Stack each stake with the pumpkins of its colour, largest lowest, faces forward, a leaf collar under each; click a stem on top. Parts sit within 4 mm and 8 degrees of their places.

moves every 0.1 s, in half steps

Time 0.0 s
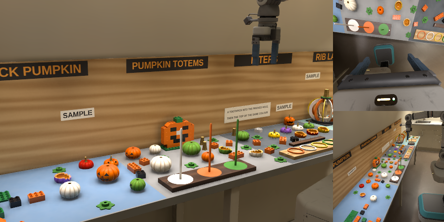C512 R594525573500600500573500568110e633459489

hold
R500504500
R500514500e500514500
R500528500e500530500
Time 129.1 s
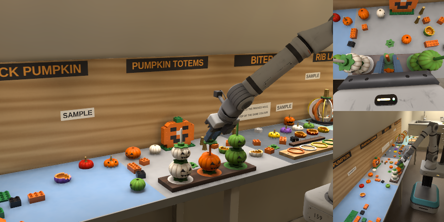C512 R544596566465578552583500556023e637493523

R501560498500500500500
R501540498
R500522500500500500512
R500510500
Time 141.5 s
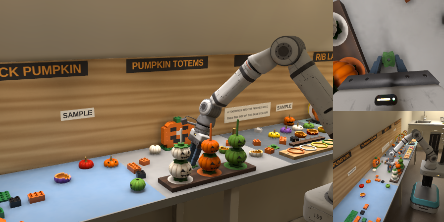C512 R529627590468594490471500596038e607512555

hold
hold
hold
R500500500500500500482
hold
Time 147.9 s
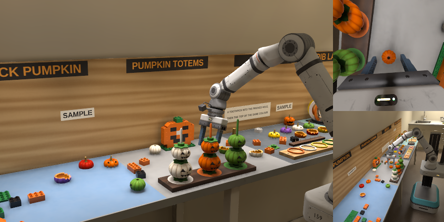C512 R548615604479595478429500570069e616510561

hold
R500516500
R500534500
R500548500
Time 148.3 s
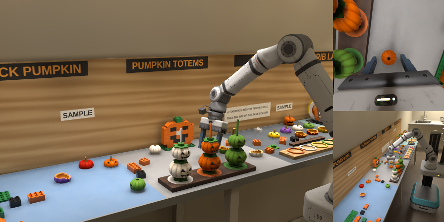C512 R548619604478595478429500570069e615511562

R500550500
R500544500
R500532500
R501516498
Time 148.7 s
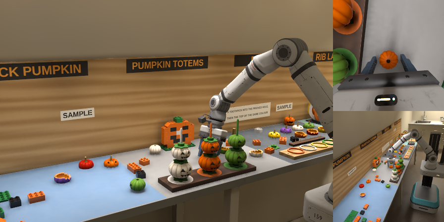C512 R548628604478595478429500570069e612514565

R500504500
hold
hold
R500500500500500500481
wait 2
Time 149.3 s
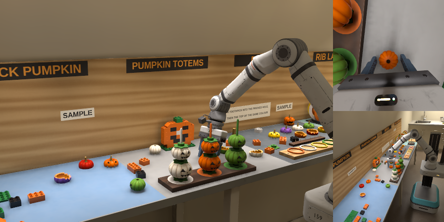C512 R548628604478595478429500570065e612514565

hold
hold
hold
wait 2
R499478494500506500496
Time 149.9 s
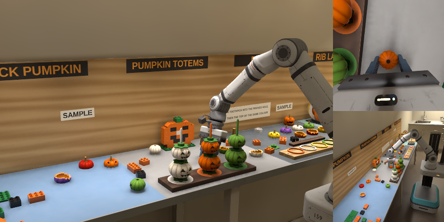C512 R548628604478595478429500570052e612514565

R499452489500516500500
R497420472500534500500
R496404461500550500505
R495400452500560500500
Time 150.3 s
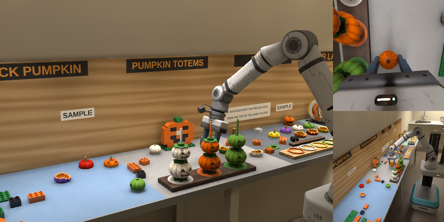C512 R547613599474595484446500584052e619506556

R496404451498562499500
R495412452498562499500
R495414452500562500500
R496418451499564502500
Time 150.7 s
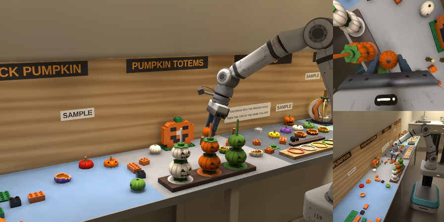C512 R546594589470595497488499599052e630497540

R497420452499564502500
R496424453498562499500
R495426452498562499500
R496432453500564500500
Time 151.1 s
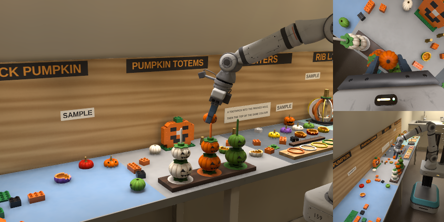C512 R546578579471595511533499594052e639493529

R498438455499564502500
R496450453499562502500
R498468455498560499500
R498492460500554500500
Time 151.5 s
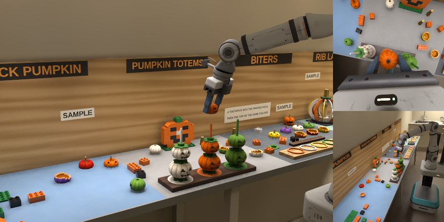C512 R545568571477595521567500574052e643492525

R498516470500544500500
R499528482499528502500
R501528493497514500500
R501516498
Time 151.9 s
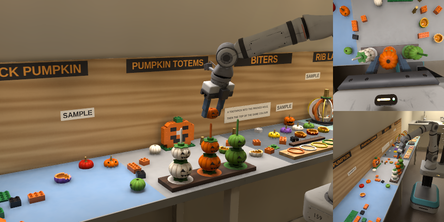C512 R545572565484595526585500553052e641493524

R500506500500502500500
hold
hold
R500510500
